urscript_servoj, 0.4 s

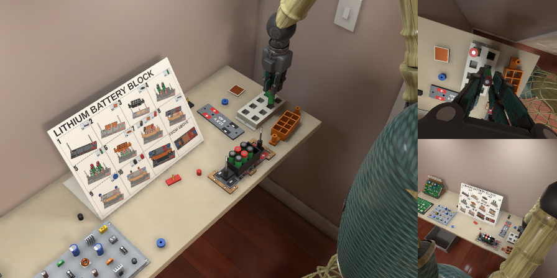R joints 156 17 -18 130 -18 -23 102, 522 -421 972, 0 0 -100, -95 33 0, 17. Torso joints 643. Camera 238 683 1964, 28 -60 -75, -91 -42 0
servoj([2.7257, 0.2888, -0.3181, 2.2612, -0.3113, -0.4100, 1.7806])
rq_move(216)
set_torso([0.643])

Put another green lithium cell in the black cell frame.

servoj([2.8192, 0.2033, -0.2290, 2.3145, -0.2558, -0.4805, 1.8492])
rq_move(236)
